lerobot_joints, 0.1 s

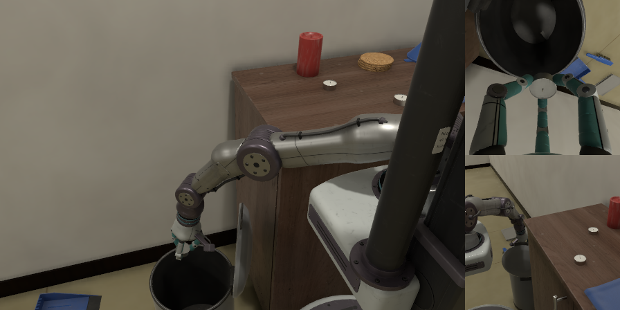R joints -52 101 39 28 -38, 367 397 474, 13 16 -98, -1 99 16, 32, tips 0 -22 123, 20 12 123, -20 12 123. Torso joints 487. Camera -349 445 1297, 78 -21 -59, -27 -96 -2
{"j1.pos": -52.2, "j2.pos": 101.4, "j3.pos": 38.6, "j4.pos": 27.8, "j5.pos": -37.8, "grip.pos": 27, "thumb_x.pos": 0.0, "thumb_y.pos": -21.9, "thumb_z.pos": 123.0, "index_x.pos": 20.1, "index_y.pos": 11.6, "index_z.pos": 123.0, "middle_x.pos": -20.3, "middle_y.pos": 11.7, "middle_z.pos": 123.0, "t1.pos": 486.7}

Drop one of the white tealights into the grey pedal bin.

{"j1.pos": -52.2, "j2.pos": 100.0, "j3.pos": 40.5, "j4.pos": 27.2, "j5.pos": -37.7, "grip.pos": 15, "thumb_x.pos": 0.0, "thumb_y.pos": -10.2, "thumb_z.pos": 118.1, "index_x.pos": 5.2, "index_y.pos": 3.0, "index_z.pos": 116.0, "middle_x.pos": -5.2, "middle_y.pos": 3.3, "middle_z.pos": 115.8, "t1.pos": 459.5}
